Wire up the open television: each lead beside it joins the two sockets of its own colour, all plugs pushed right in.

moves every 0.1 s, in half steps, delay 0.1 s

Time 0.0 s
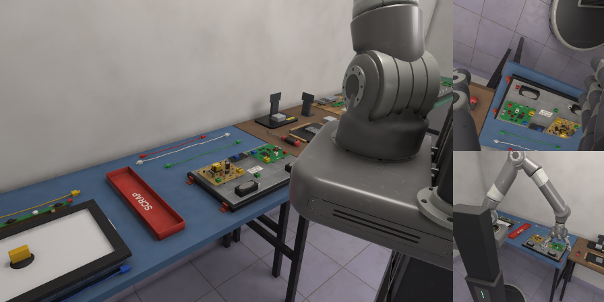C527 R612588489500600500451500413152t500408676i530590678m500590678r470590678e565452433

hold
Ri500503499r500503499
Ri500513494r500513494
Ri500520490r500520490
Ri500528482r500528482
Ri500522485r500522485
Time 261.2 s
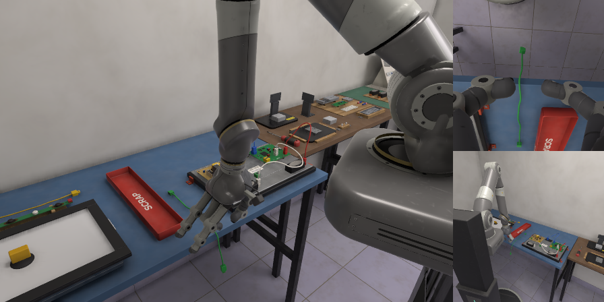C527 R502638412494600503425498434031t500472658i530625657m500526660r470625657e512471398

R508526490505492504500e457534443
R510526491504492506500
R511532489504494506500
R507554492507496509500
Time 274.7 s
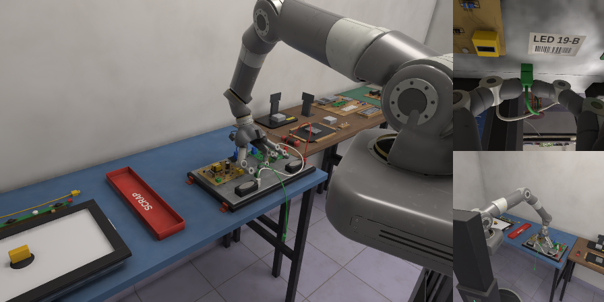C527 R530646495530590469575497566009t500481657i530626656m500513659r470626655e529513450

hold
R497520501
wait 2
R497512501t500510495m500483491
R497506503t500500501m500499500
R497502501t500498500m500501500
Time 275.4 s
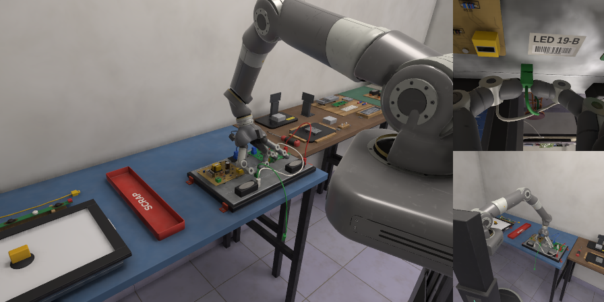C527 R530646495530590469575497566009t500480657i530626656m500513659r470626655e529513450

R497502501t500497500m500503500
R497502501t500496499m500503500
R497498501t500492501m500510500
R499494502t500491500i500499501m500513500r500499501
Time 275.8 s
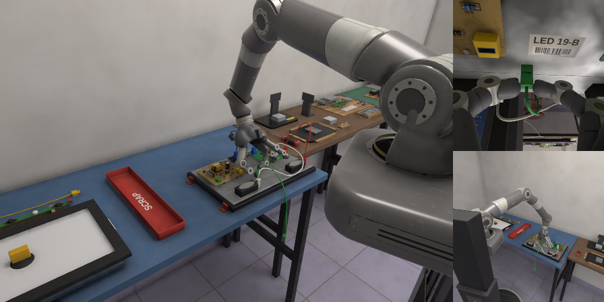C527 R530646495530590469575497566015t500478657i530626656m500516659r470626655e529513450

R499490502t500495501m500509501
R497482501
R497472503t500501501r500499501
R494462504
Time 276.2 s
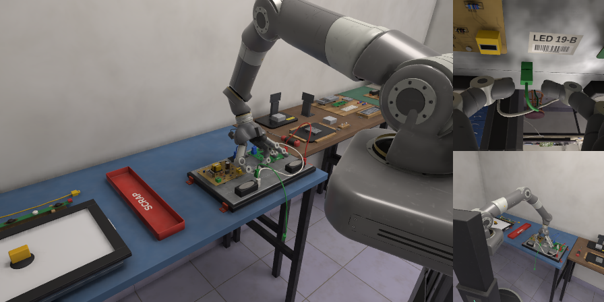C527 R530643496530590469575497566032t500471657i530625657m500526660r470626656e529511450

R494458504
R496462505
R497468503
R497480501
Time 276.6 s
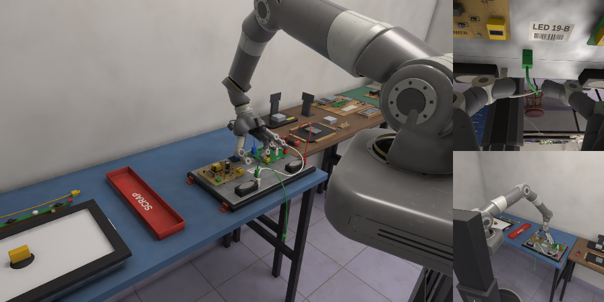C527 R528635497530590469575497566031t500472658i530625657m500526660r470625657e529506448

hold
hold
hold
R503480499497478509500
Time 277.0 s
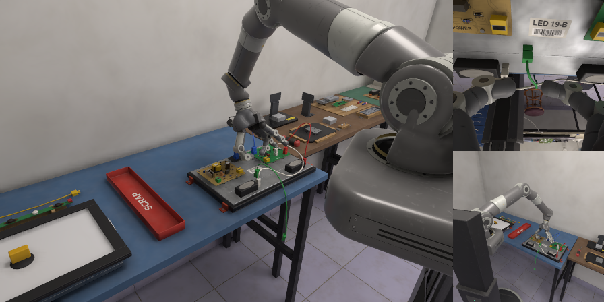C527 R528632497530590469575497566031t500472658i530625657m500526660r470625657e529504447

R503458497490454520500
R505436493485432529500
R507426492484416532500
R511424489486410533500
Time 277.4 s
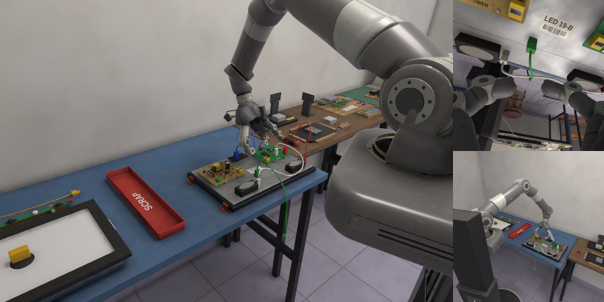C527 R529624496527592473550511586031t500472658i530625657m500526660r470625657e534494446

R518434481486408533500
R526450471487408529500
R533468463488408527500e571436482
R539484453488406526500e575444483
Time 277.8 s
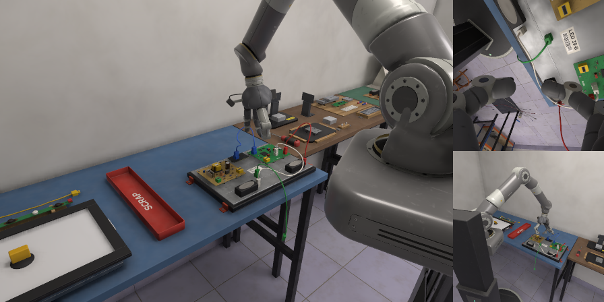C527 R532610492520596481478524595031t500472658i530625657m500526660r470625657e548475441

R548498445491404524500
R553508439493404523500
R554510437496404522500
R555512437497404520500
